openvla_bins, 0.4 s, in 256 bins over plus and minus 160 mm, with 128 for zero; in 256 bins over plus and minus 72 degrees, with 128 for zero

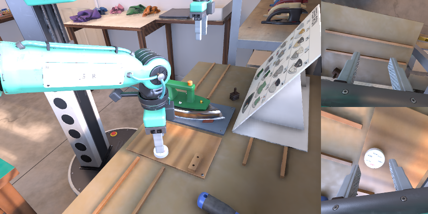R -2 88 563, 10 81 58, 1 -59 81, 50. L 158 -282 818, 10 80 59, 48 -56 68, 50. Base. Camera 1254, -11 -81 -58

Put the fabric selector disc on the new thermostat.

130 143 139 128 128 128 116 128 128 128 128 128 128 116 128 128 128
